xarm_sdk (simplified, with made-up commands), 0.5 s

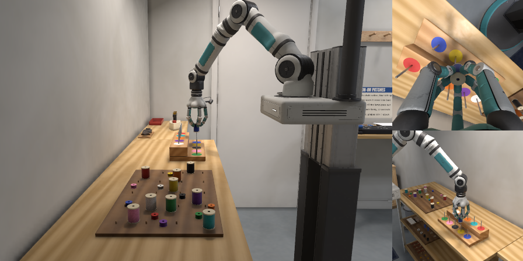R 438 -405 143, 0 1 -100, 31 95 1, 25, tips 0 -19 146, 19 -6 146, 13 17 146, -12 17 146, -20 -6 146. Base. Camera 455 1190 396, -1 -98 -18, -100 1 1
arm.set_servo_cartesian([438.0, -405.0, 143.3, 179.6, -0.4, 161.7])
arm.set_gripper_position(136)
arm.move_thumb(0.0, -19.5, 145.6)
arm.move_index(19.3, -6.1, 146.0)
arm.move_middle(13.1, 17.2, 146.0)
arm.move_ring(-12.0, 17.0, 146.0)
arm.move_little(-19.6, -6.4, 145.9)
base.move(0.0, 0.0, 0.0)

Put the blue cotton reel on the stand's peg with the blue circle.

arm.set_servo_cartesian([436.6, -482.5, 136.1, 180.1, -0.3, 161.2])
arm.set_gripper_position(55)
arm.move_thumb(0.0, -10.3, 140.8)
arm.move_index(6.2, -2.8, 138.9)
arm.move_middle(3.3, 6.1, 139.1)
arm.move_ring(-2.4, 4.0, 137.3)
arm.move_little(-6.7, -0.6, 138.3)
base.move(0.0, 0.2, 0.0)
